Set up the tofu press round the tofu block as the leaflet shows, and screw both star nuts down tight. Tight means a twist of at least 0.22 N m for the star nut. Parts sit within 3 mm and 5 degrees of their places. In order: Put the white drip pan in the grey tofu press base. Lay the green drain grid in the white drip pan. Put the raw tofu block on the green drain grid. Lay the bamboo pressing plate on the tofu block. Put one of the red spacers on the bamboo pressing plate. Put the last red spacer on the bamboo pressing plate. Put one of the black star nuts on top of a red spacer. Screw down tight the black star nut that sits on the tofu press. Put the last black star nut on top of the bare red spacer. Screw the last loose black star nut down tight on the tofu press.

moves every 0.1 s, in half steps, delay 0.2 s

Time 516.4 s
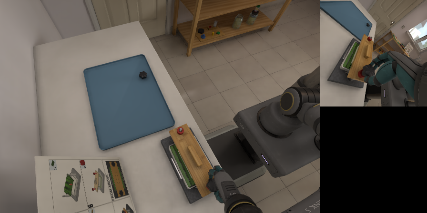C560 R543634262505600505494496600032t513517604i520562605m505561605e614593271

Rt500503500i500498500m500499500
R498496502498494500500t500499500i500501500m500501500
R498496502498462502500t500499500i500502500m500502500
R498496502498422502500t500498500i500502500m500502500e579452524
R500496502497388504500t500498500i500503500m500503500
R502496502496370501500t500494500i500505500m500506500
R499496504496360501500e584402605
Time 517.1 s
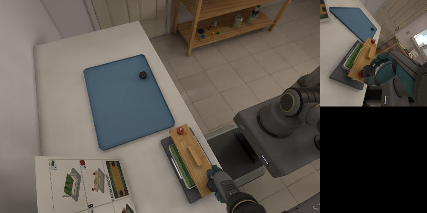C560 R543633262503600504467497595036t513515605i520565605m505563605e624587274

R499498504496358501500
R498498502496358501500
R498500500496360499500
R498504500498372498500e450440652
R498508500498388498500
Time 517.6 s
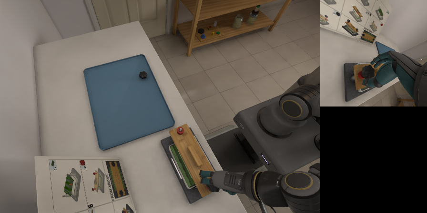C560 R543632262499600501400499508047t513509605i520569605m505569605e634566303

R498508500498400498500
R498506502498404498500
R496502501500404500500
R496500501500400500500
R496498501500386500500
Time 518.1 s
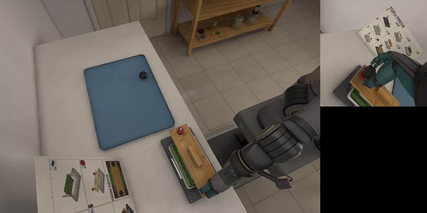C560 R543634262500600500420501439047t513509605i520569605m505569605e623561321

R498498502498370500500
R498496502498362500500
R498498502498358500500
R498498502498360500500
R498500502498360500500
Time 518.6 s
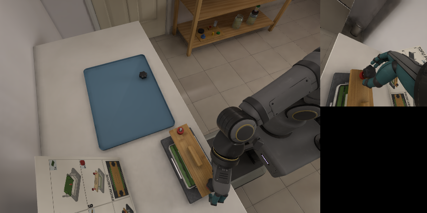C560 R543634262500600500500500400047t513509605i520569605m505569605e601566326

R497500504500360500500
R497500504500362500500t500505500i500496500m500496500
R497500504502372500500t500506500i500490500m500491500
R497500504502392500500t500506500i500489500m500490500
R500498502502432500500t500505500i500495500m500495500
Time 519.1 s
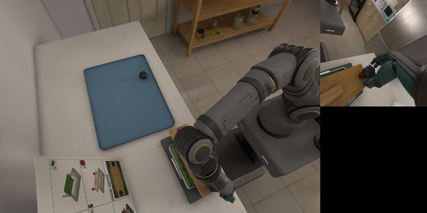C560 R543634262500600499592499461040t513512605i520565605m505565605e577583319

Rt500504500i499500500
Ri499497499m500498499
Rt500509499i499494499m500496499
Rt501513497i499491498m500493498
R499498504500512500500
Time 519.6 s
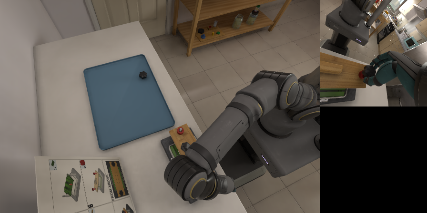C560 R543634262501600500599499490033t513516605i520561605m505561605e574589313

R499498504500546500500t500514497i499490498m500492498
R499498504500584502500
R500496502500614500500
R498496502500630500500t502514498i499492499
R498498502500638500500
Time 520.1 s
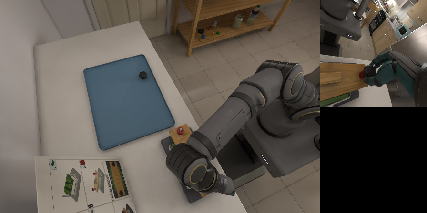C560 R543634262500600500582500443032t511516604i520560605m505560605e579581321

R498498502500642500500
R500498502498644500500
R499498504498642500500
R499498504500642500500t504515497
R499500504500638500500
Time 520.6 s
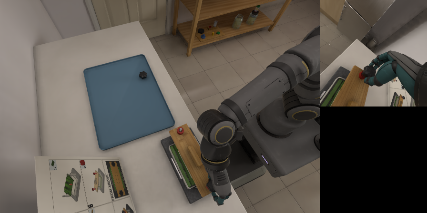C560 R543634262500600500489500401031t511516605i521560606m505560605e604565326

R499498504500626502500
R499498504498614502500e576494472
R500498502498608502500t503513497i498490497e561502464
R502498500500608500500e554508442
R500496500500610502500
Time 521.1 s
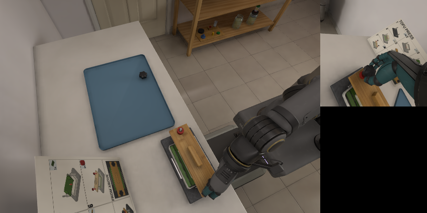C560 R542634262501600500419500442031t513517605i521561606m504560606e624561320

R500496500502618502500e564540373
R500498500502628502500
R500500500502638500500
R500500500500640500500
R500500500500640500500
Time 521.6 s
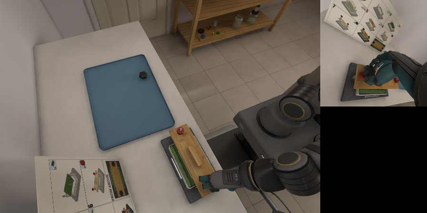C560 R542634262500600500408500540031t513516604i521561605m504560606e636571293

R500500500500638500500
R500500500500632500500e404576431
R500500500500618498500t501511498i499493499m501494498
R500498500500582498500t501504500i499497500m500498500
R500498500500538498500t500499500i500501500m500501500
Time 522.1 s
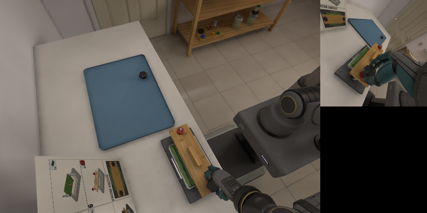C560 R543634262499600500476500597031t513516604i521561605m505560606e622590272

R498496500500478500500t501499500i500501500e517482509
R498496500498428500500t501498500i500502500m500501500
R500498502498390500500t501498500i500502500m500502500
R500498502500370500500t500495500i500505500m500505500
R500498502502362502500t500495500i500506500m500508499
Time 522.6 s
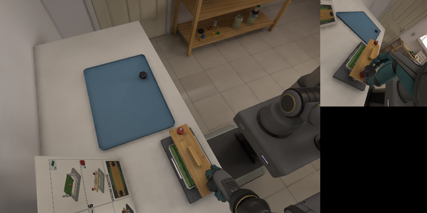C560 R542634262500600499460501591037t513514605i521563606m504563606e626586275

R500498502502358502500i499505500m501506499e546404625
R500500502500358500500
R500500502500358500500m501500500
R498504500500372500500e448438651
R498508500500386500500
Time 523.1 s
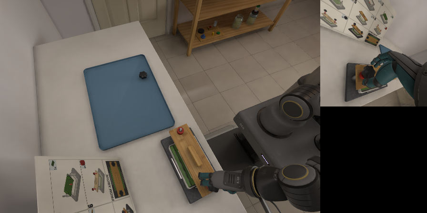C560 R543633262500600500400500508048t513509605i520569606m505570605e634566302

R498508502500398500500
R498504502500402500500
R498500502500404500500
R496498501500400500500t499500500
R496498501500386500500
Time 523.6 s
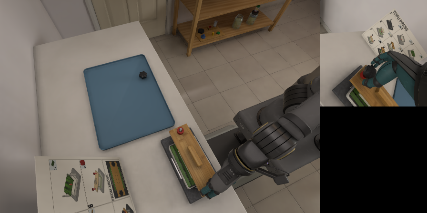C560 R543634262501600500426501433048t513509605i520569606m506569605e623561321

R496498501498370502500
R498498500498360502500
R498498502498358500500
R498498502498358500500
R497498504500358500500
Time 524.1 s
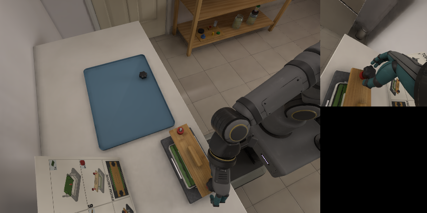C560 R543634261500600500524500403048t512509605i520569606m506569605e600566327

R497500504500358500500
R497500504502360500500t500503500i500497500m500496500
R497500504502370500500t500509500i500492500m500491500
R499498504502388500500t500502500i500497500m500497500
R499498504502428500500t501506499i500498499m500498499
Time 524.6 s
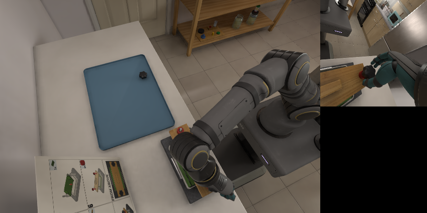C560 R542634262500600499596500473038t512513605i520565606m506564605e576584319

R499496504502466500500t501511498i500496499m500496499
Rt501515497i499493499m500493498
Rt501513498
Rt501513498i500494500m500494499
R500496502500508500500i500494499
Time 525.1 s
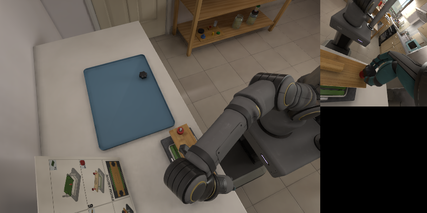C560 R542634262501600500600499495032t512517604i519562605m506562605e574590313

R500498502500542502500
R500498502500580502500
R500498502500614500500
R500498502500630500500
R500498502498638500500
R500498500498640500500
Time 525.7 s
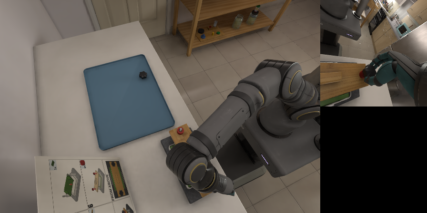C560 R542634262500600500586500449032t512517604i520562605m506562605e580580324

R500498500498642500500
R500498502500642498500t503514497
R500498502500642500500
R500498502500638500500
R500498502500626502500
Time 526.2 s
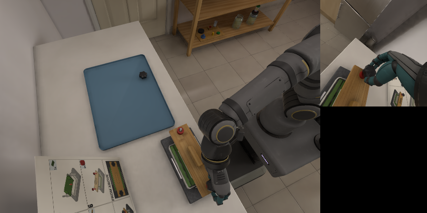C560 R542635262500600501496501400032t512517604i520562605m506561605e607564326

R500498500498614502500
R500496500498606502500e567500465
R500496498498604502500e562506446
R500496498500604502500
R500496498502614500500t503512497m499494498e572538374
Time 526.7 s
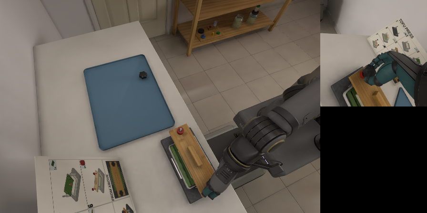C560 R543634262501600500418500443032t512517604i520562605m506562605e626562318

R498498500502626500500
R498500500502636500500
R498502498502640500500
R498502498500640500500
R498502500500640500500
